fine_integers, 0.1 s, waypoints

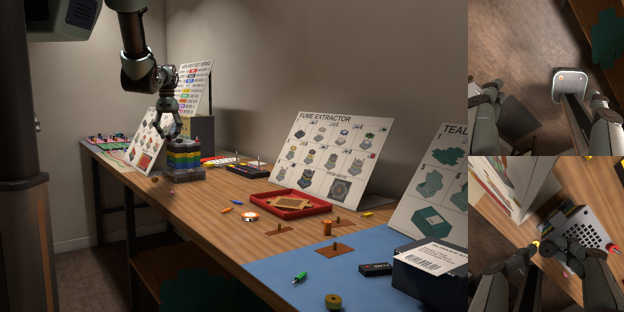R 583 -166 177, 0 0 -100, 2 -100 0, 26, tips 0 -23 146, 12 21 147, -12 21 146. L 367 309 221, 0 0 -100, 0 -100 0, 126, tips 0 75 145, 12 -74 147, -12 -74 147. Base. Camera -796 -615 350, 97 13 -18, 14 -99 0
58316,-16595,17656,31389,314,26,2624,0,-2253,14562,1151,2096,14682,-1152,2068,14633,36726,30919,22146,31402,0,-32,12610,0,7515,14544,1151,-7409,14653,-1151,-7409,14652,0,0,0

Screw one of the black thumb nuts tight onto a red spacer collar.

58124,-16685,17613,29131,11687,13,2568,0,-2186,14554,1151,2124,14677,-1152,2143,14631,36725,30919,22142,31408,-1,-16,12610,0,7515,14544,1151,-7410,14652,-1152,-7410,14652,-1,23,0
